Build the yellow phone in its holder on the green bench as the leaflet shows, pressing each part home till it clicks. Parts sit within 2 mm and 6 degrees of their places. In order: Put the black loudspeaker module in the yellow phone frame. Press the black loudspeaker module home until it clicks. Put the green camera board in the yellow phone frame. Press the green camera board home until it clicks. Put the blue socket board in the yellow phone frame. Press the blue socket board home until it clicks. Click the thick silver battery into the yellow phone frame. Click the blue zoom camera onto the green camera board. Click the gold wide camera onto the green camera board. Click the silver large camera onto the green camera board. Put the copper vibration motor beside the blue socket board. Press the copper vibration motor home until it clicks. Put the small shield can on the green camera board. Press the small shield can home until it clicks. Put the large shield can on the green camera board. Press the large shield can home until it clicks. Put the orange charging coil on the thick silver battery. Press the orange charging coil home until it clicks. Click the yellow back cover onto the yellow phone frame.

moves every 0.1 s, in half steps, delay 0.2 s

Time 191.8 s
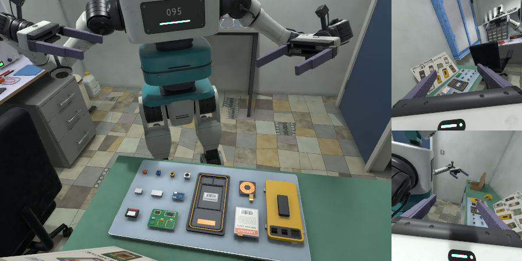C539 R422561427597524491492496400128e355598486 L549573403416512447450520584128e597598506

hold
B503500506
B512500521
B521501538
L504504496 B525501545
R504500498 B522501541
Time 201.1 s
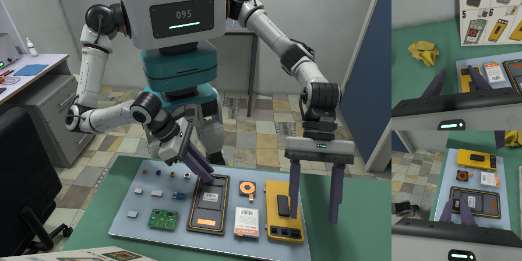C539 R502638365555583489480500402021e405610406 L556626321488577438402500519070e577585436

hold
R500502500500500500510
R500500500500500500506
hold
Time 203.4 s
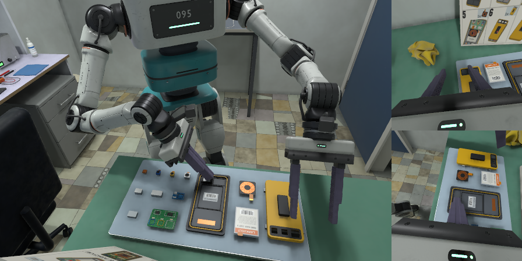C539 R502638365555583489480500402000e405611406 L556626321488577438402500519070e577585436

R498514502
R496520502 L500502500502500500500
R496524504
R494528504
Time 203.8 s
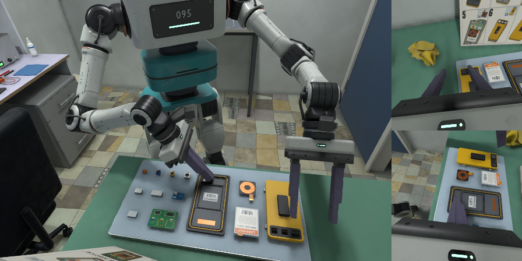C539 R502639365556582488480500402000e404611407 L556626321488578438402500519070e577585436

R494530504
hold
hold
R496520502
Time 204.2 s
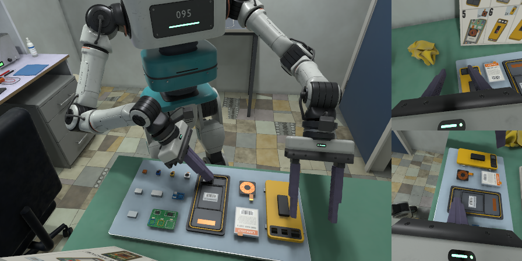C539 R502639365557581488480499402000e403611407 L556626322488578438402500519070e577585436

R496508500e512502498
R494488494
R486468486502500502540
R470460464500500500540
R451468447498500498540
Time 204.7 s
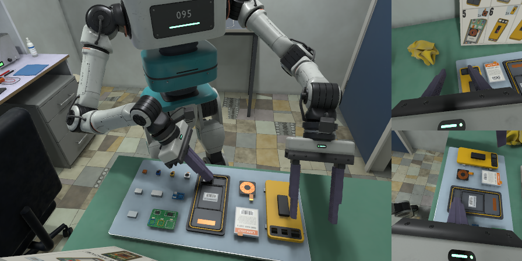C539 R501637364555583489480500402000e404610405 L556626321488578438402500519070e577585436

R439480437500500498540
R435490435500500498540
R439496437500500496530
R443502439e480488498
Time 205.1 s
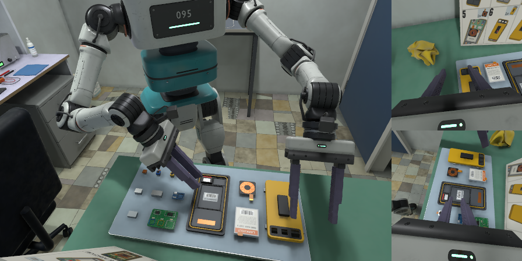C539 R490631352556582489480500402047e397604403 L556626321488578438402500519070e577585436

R449506447498500498500e488492498
R457510457
R466512466
R476514474
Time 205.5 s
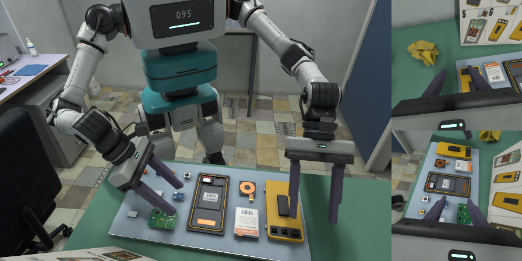C539 R478632340558581489481500402066e394602402 L556626321488578438402500519070e577585436

R486514484500500498500
R492512490
R496508496
hold
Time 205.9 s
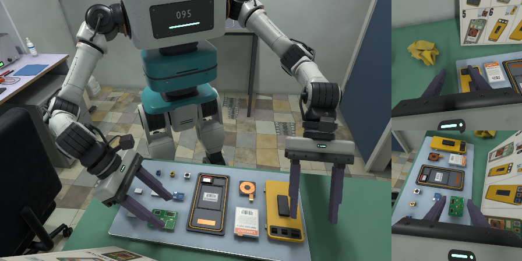C539 R473635335559580489481500402066e393601402 L556626321488578438402500519070e577585436

hold
hold
hold
R502510502
R502518502500502502500
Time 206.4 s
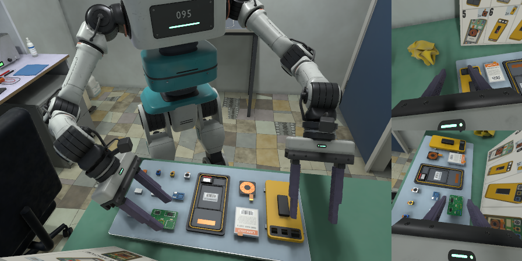C539 R472635334559580489481500402066e393601402 L556626321488578438402500519070e577585436

R500520502
R500516500500500500494
R500512500
R500508500
